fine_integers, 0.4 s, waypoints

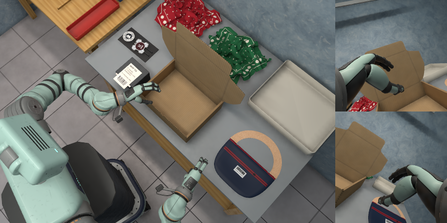R 489 -212 209, 55 40 -74, 78 9 62, 52, tips 12 7 105, 18 71 106, 3 72 105. L 495 99 251, 68 -41 -60, -71 -18 -68, 51, tips 13 -7 105, 18 -71 106, 4 -72 105. Base. Camera 322 -333 1367, 16 29 -94, 85 -53 -3
48936,-21249,20932,17090,21664,10356,5197,1222,701,10489,1774,7120,10568,348,7197,10535,49467,9891,25062,-18633,18631,-12721,5134,1270,-749,10475,1774,-7122,10568,351,-7165,10535,0,0,0

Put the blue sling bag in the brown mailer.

48276,-23089,19321,14614,22448,7756,5196,1222,669,10489,1771,7139,10568,344,7258,10527,48339,2836,19984,-14987,22155,-8287,5137,1275,-722,10495,1771,-7140,10568,348,-7148,10526,0,-1,0
